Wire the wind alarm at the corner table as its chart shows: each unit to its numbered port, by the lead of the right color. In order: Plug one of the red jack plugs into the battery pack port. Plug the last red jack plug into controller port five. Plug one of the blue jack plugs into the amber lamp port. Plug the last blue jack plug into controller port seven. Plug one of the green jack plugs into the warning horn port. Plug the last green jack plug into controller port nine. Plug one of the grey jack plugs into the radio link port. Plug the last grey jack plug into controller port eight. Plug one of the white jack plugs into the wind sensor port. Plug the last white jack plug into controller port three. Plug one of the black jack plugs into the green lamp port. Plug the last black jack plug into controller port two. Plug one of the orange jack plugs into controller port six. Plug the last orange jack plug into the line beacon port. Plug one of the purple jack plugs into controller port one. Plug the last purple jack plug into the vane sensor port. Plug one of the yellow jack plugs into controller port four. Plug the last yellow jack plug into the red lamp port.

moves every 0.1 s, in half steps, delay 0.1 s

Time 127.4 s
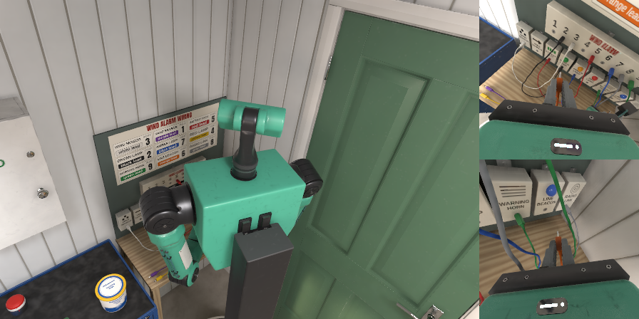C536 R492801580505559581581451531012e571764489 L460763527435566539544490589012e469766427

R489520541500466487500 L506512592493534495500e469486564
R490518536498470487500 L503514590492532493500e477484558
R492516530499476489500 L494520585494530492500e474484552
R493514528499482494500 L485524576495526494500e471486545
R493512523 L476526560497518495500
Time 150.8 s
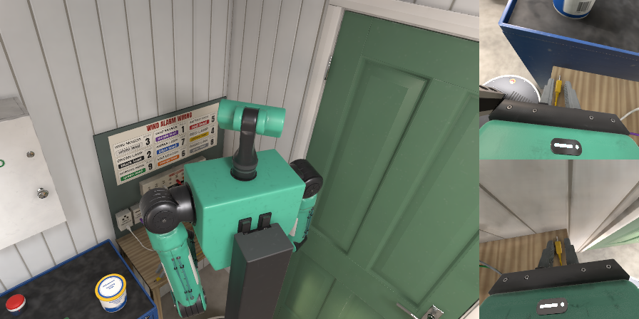C536 R546826565549574545568500426022e583767474 L435828458452574454431500573022e480765395

R499498498
hold
R497504499 L497506499
R494516501500498500500 L495518498500498500500
R492526502500496500500 L494526496
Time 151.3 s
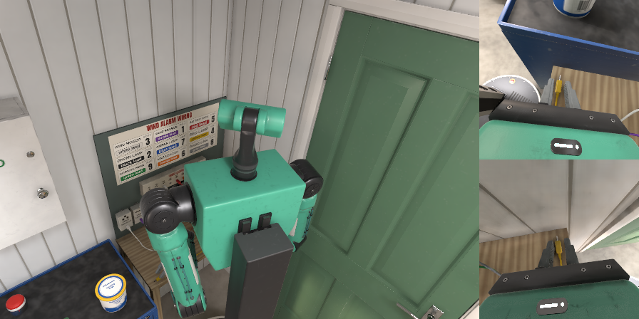C536 R546827565549574545568500426022e583767474 L435829458452574454431500573022e480765395

R494530501 L496530497
R497524499 L499524498
R499512498 L499514498
R500502500
hold
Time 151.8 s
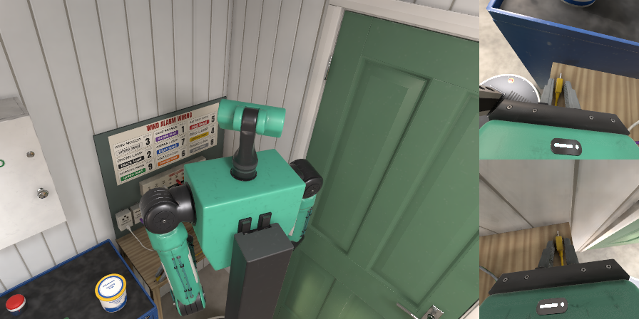C536 R545833566548574546569500427022e580767475 L434835458452574454431500572022e479766397

hold
hold
R501498497502500499478 L500500500500500500478
hold
hold
hold
